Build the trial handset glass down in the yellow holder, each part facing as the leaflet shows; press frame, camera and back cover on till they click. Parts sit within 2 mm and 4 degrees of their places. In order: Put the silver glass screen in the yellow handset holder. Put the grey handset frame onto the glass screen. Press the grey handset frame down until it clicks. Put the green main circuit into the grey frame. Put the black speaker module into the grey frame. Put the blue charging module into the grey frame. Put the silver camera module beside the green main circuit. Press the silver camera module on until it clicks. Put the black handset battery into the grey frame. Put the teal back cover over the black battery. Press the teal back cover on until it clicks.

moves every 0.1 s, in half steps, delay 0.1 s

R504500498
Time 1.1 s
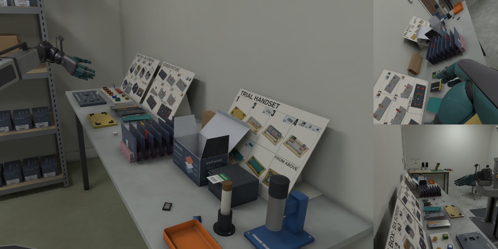C520 R378562629582528550541533415093t515490622i521603619m504605623r487605619l472601598e321547603

B503505500
B510515500
R503502503 B517526500
B519530500
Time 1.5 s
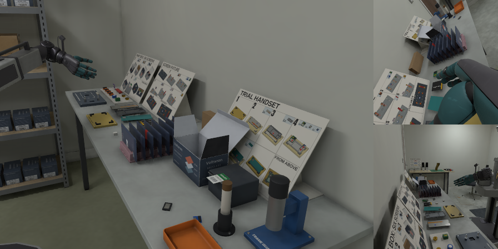C520 R380562633582528551541533415093t515490622i521603619m504605623r487605619l472602598e323547606

B515524500
B508512500
hold
hold
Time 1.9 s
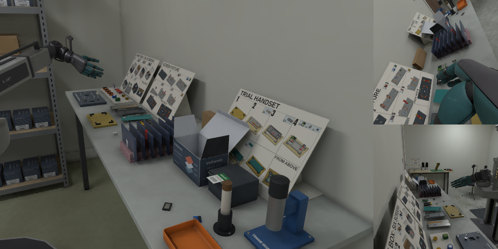C520 R384563643582528550541532415093t515490622i521603619m504605623r487605619l472602598e327547616

hold
hold
hold
hold
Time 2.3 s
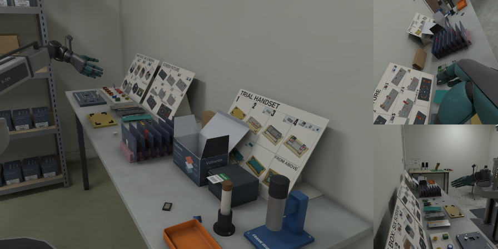C520 R384563643582528550541533415093t515490622i521603619m504605623r487605619l472602598e327547616

hold
R504498498
R512496502497496497500
R523490508491488489500
R536484513485482480500
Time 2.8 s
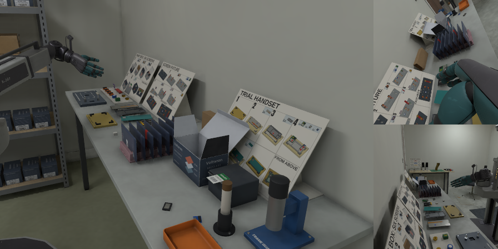C520 R386562643581528552544530415093t515490622i521603619m504605623r487605619l472602598e327547616

R547476519478476475500
R554470525466468467500
R554468529456462458500
R553470532446460449500
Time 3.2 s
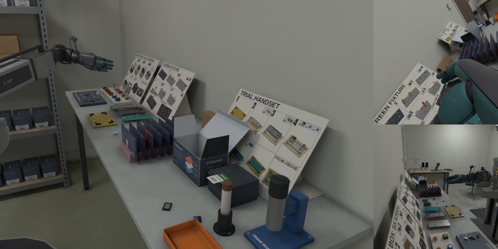C520 R395556649575523562564501423093t515490622i521603619m504605623r487605619l472602598e333551614

R546474537432458442500
R537488541418456437500
R526506539407456431500
R517532534398458426500
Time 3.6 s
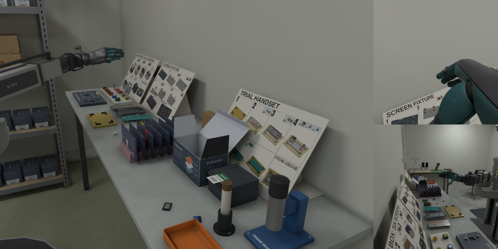C520 R404553658565530570570439462093t515490622i521603619m504605623r487605619l472602598e344559608

R509562527390458421500
R503588516391458423500
R492600512396456430500
R476596515408452444500
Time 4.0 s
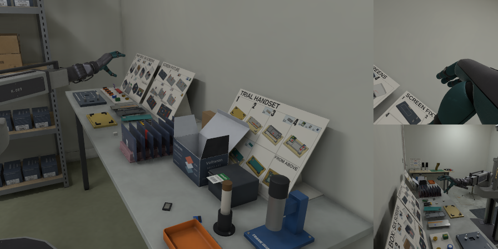C520 R405568663567545559522412542093t515490622i521603619m504605623r487605619l472602598e356568597

R457582521421450464500
R447568519432452484500
R449560509437460495500
R461554495441472499500
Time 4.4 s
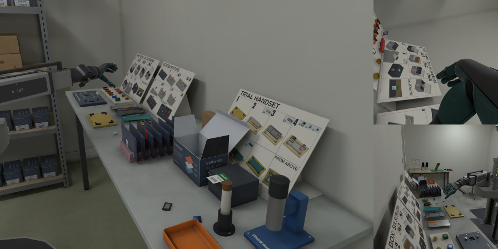C520 R395585667561560552481448583093t515490622i521603619m504605623r487605619l472602598e361569594

R474552481444480500500
R488542468451488502500
R496532465457494501500
R501524467465498500500
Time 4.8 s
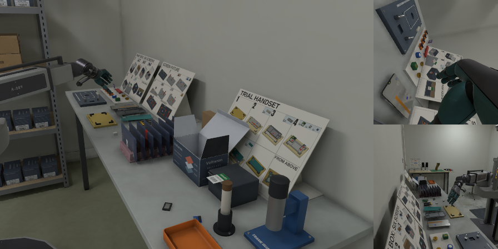C520 R389596662556577532469484594093t515490622i521603619m504605623r487605619l472602598e362563597

R503516472474502500500
R503508481483502501500
R502502490
R503500497
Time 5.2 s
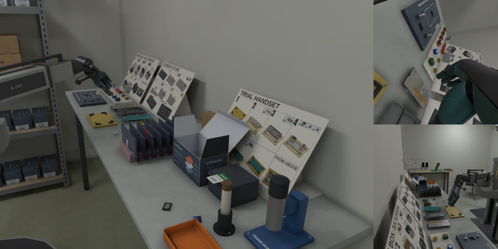C520 R390600656556581518469500595093t515490622i521603619m504605623r487605619l472602598e362560599

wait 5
R504498498
hold
hold
hold
hold
Ri501500500r500493502l500498501
Ri502500500m501500500r500464501l501481507
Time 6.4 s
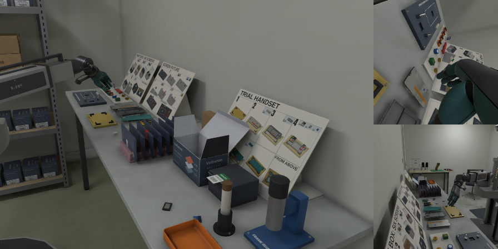C520 R390600656556581518469500595093t515490622i521603619m504605623r487605619l472602598e362559599

Ri502500500m502500500r501442485l504457503
Rr503439464l509440482
Rr504461462l509451468
Rr503484472
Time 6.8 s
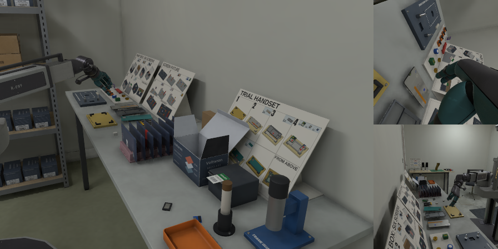C520 R390600656556581518469500595093t515490622i523603619m506605623r490540599l477547596e362559599

Rr501497489l503492483
Rr500499495l502498496
R504498498r500499497l501500498
R504494498l501500499
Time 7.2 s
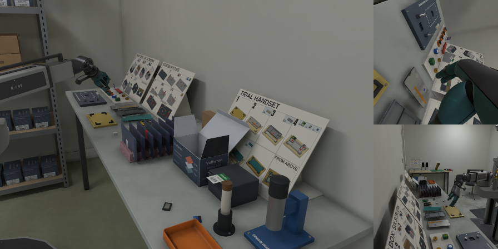C520 R390600656556581518469500595093t515490622i523603619m506605623r491532580l482532573e362559599

R505486507
R510478518502498504500
R520486537508494508500t500504500i500497501m500496500
R531504556516488511500t500505500i500496501m500495500
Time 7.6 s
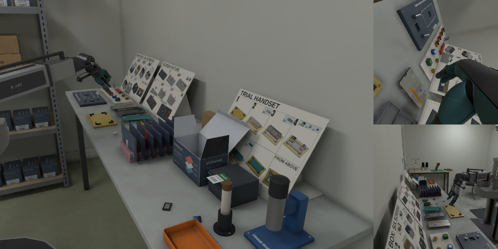C520 R391596659555581520468499595093t515490622i523603619m506605623r491532579l482532571e363557600

R538520568522482515500t500505500m500495500
R540528568526478519500t500505500m500495500
R536526558527478521500t500505500m500495500
R530524548524480520500i500496501
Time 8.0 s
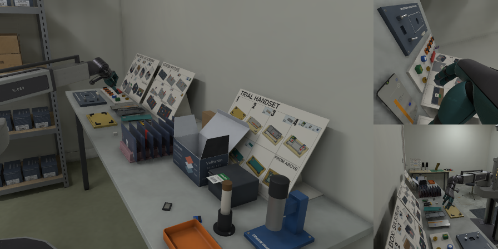C520 R398601674541583539457480588087t515497622i523599620m506599623r491532579l482532571e377563608

R522516532517486514500
R513508516510492509500
R506502504506496504500
hold
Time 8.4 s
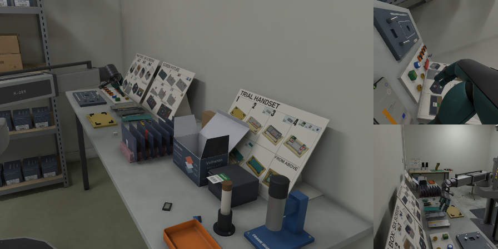C520 R401604681529581550452467581081t515499622i523596621m506596623r491532579l482532571e388570613

hold
R502500499
B503503500
B510509500
B514513500
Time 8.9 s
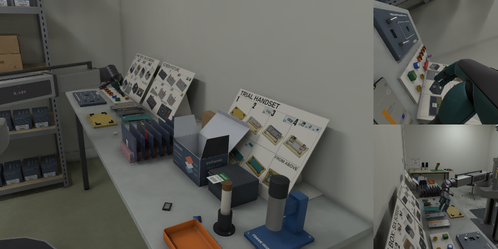C520 R401603681529581551452466581081t515499622i523596621m506596623r491532579l482532571e389571613

B511510500
hold
hold
hold
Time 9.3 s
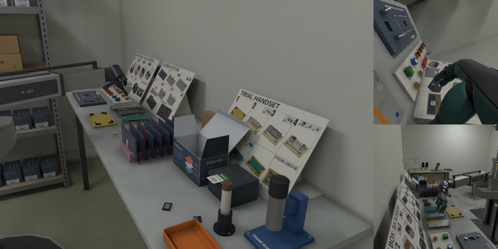C520 R405604686529581551452467581081t515499622i523596621m506596623r491532579l482532571e393571617

hold
hold
hold
hold
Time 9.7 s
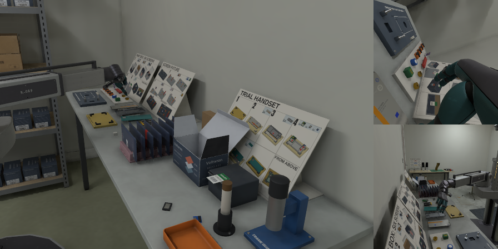C520 R405604686529581551452467581081t515499622i523596621m506596623r491532579l482532571e393571617

R502504499496500502500
R502512499493500503500
R503526501482500510500
R502538504469500518500
R504548505456500525500
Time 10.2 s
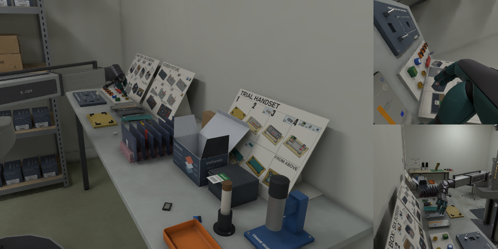C520 R405607686526585545453470583081t515499622i523596621m506596623r491532579l482532571e394571620

R505550507450500526500
R505550507452500525500
R504546505461500521500
R503532503475500513500
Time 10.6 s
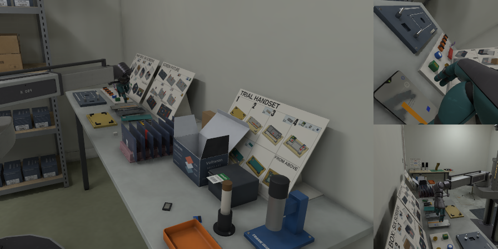C520 R404618686510599514456492589081t515499622i523596621m506596623r491532579l482532571e402571634

R503516501488500507500
R502504499494500502500
R501500497
hold
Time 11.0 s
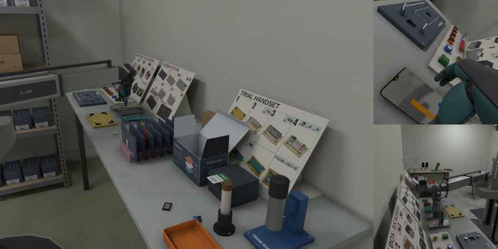C520 R405623686503600501457500590081t515499622i523596621m506596623r491532579l482532571e405573640

hold
R503502501
R504508500
R504512500
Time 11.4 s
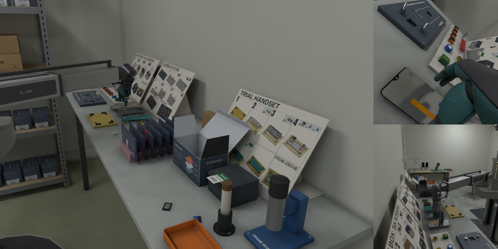C520 R405624686503600501456500590081t515499622i523596621m506596623r491532579l482532571e405573640

R504514498501500502500
R502516499
R502518499
R502514499
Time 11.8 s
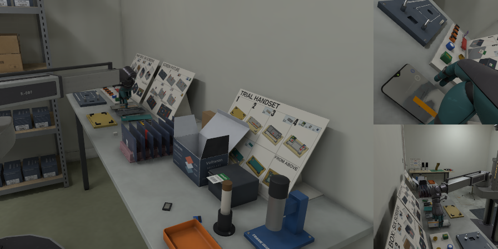C520 R405627687503600502456500590081t515499622i523596621m506596623r491532579l482532571e406576640

R501508497
R501502497
hold
R502500499t500501500i500489502m500498500
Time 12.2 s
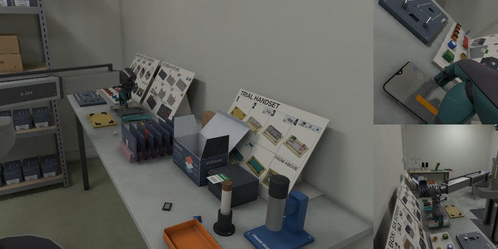C520 R405629686503600502456500590081t515499622i523596621m506596623r491532579l482532571e406578640

Rt500505500m500495500
Rt500508500m500492500
Rt500506500m500495500
Rt500499500i500498500m500495500
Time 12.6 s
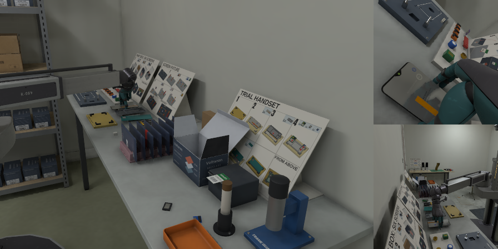C520 R405629687503600502456500590071t515502622i523588623m506590623r491532579l482532571e406578640

Rt500501500i500497500m500499500l500500499
Rt500505500i500495500m500499500r500499496l501500497
Ri500496500l501499497
Rt500506500i500495501m500498500r500499496l502499496
Rt500504500r500499496l501500497
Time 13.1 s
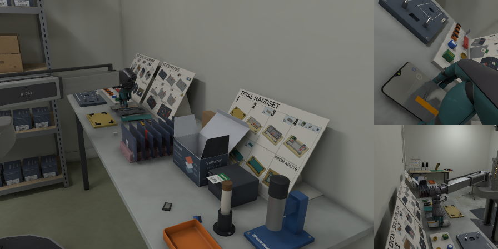C520 R405629687503600502456500590070t515503622i524587622m506588623r491531576l482532569e406578640

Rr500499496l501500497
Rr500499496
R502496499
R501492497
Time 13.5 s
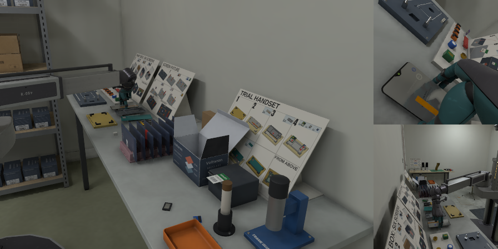C520 R405629687503600502456500590070t515503622i524588623m506588623r492530573l483531565e406578640

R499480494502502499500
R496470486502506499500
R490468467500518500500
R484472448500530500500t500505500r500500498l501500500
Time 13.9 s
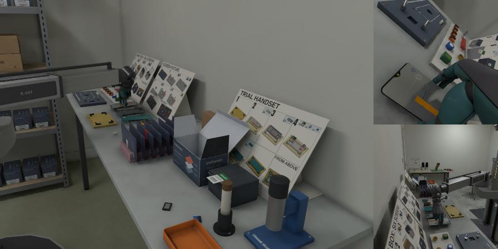C520 R405626685503600502458499591069t515503622i524587623m506588623r492530572l483531564e405575639

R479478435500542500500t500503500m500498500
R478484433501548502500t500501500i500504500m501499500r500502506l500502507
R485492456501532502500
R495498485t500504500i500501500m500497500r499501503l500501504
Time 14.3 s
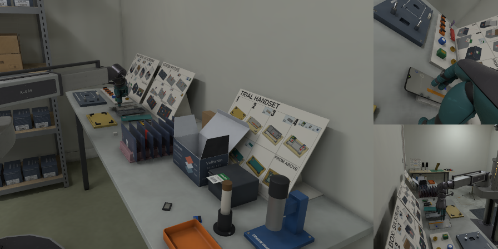C520 R400621673503600502486499599061t515508622i524583624m506585623r492530573l483531565e393571623

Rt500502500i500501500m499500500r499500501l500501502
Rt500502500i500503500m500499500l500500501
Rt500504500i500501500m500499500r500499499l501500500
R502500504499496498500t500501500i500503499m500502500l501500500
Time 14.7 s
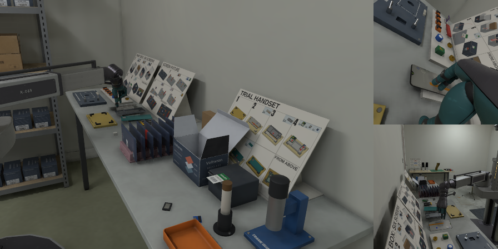C520 R400621671503600501490499600060t515510622i524586623m506584623r491531578l482532570e391571621

R503502512496492495500t500490501i500509498m500511501r500500499
R504504524490486491500t500480500i500515496m500519500r500501500l500501501
R503504533486482487500t500480499i500514496m500518499
R503506538487480484500m500511499
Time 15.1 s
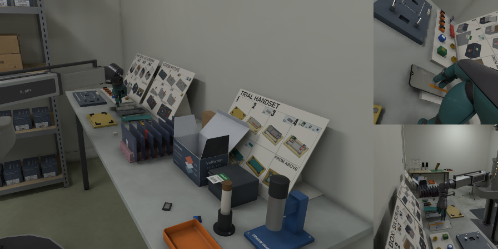C520 R400621674507600498484503599077t515503623i524595622m506594624r491531578l482532569e392570626

R502506540487478484500i500503499l500500501
R504506540488476483500
R503506538488478483500
R501506532491482484500
